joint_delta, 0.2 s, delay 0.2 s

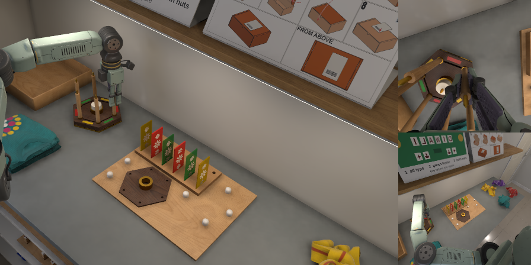R joints -56 107 93 80 72 90 -7, 792 147 101, 0 0 -100, -29 -96 0, 11. Torso joints 609. Base. Camera -28 -775 1025, 63 41 -66, 61 -79 9

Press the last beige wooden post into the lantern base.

R500492507504506491498489 B500500500
